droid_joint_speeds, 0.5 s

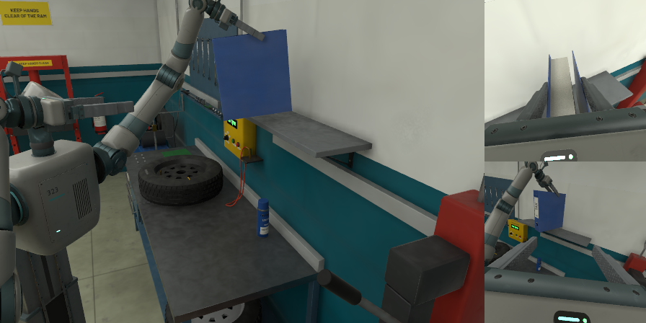R joints 91 32 -14 130 -87 75 35, 403 -55 1716, 34 94 -7, 94 -34 5, 128. L joints -15 125 73 67 76 -95 -159, 526 655 1854, 78 40 -48, 45 -89 -3, 71. Torso joints 916. Camera 1006 -715 1890, -35 87 -36, 93 37 0

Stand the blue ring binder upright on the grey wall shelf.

[0.00, 0.00, 0.00, 0.00, 0.00, 0.00, 0.00, 0.00, -0.13, 0.06, -0.13, -0.46, -0.27, 0.19, -0.08, 0.52, 0.000]
